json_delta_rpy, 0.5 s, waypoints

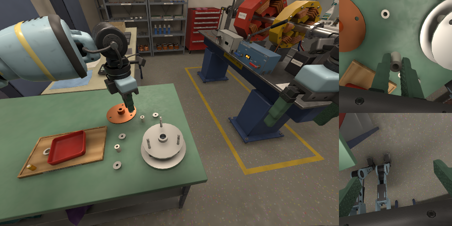R 376 -300 232, 0 0 -100, 0 -100 0, 110. L 532 130 148, -1 -1 -100, -80 -60 1, 16. Base. Camera 189 -2 448, 71 -2 -70, -3 -100 0

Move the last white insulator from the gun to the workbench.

{"right": {"position": {"x": 0.0, "y": -0.2, "z": -0.2}}, "left": {"position": {"x": 14.6, "y": 21.9, "z": -103.3}, "rotation": {"roll": 0.1, "pitch": -0.4, "yaw": 0.0}, "grip": 0.00}, "base": {"forward": -0.1, "left": 0.0, "turn_left": 0.0}}
